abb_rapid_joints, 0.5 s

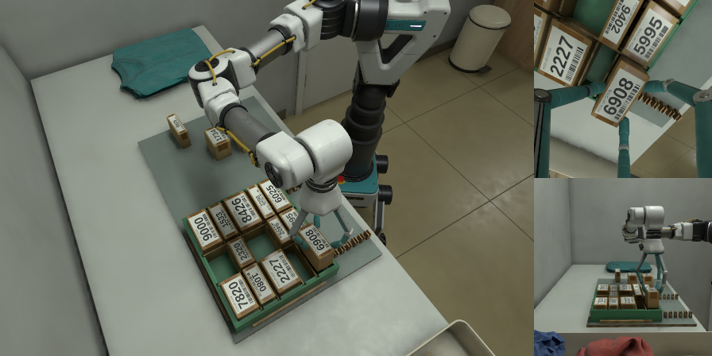R joints 94 45 -72 84 -94 99 93, 631 -199 123, 9 7 -99, -58 82 1, 56, tips 0 -32 201, 30 19 200, -30 19 200. Torso joints 246. Base. Camera 999 -275 875, -57 -6 -82, -9 100 -1
MoveAbsJ [94.3,45.4,-72.0,84.5,-94.0,98.7,92.9], vmax, fine, tool0;
g_MoveTo 56.3;
Set_thumb [0.0,-32.2,200.6];
Set_index [30.3,19.1,200.0];
Set_middle [-29.9,19.2,200.1];
Set_torso [245.6];
Set_base [0.0,0.0,0.0];

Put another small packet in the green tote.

MoveAbsJ [93.1,41.0,-74.8,78.5,-95.5,100.4,91.4], vmax, fine, tool0;
g_MoveTo 41.5;
Set_thumb [0.0,-7.9,194.5];
Set_index [15.7,0.7,195.3];
Set_middle [-14.8,0.7,195.1];
Set_base [0.0,-0.1,0.0];
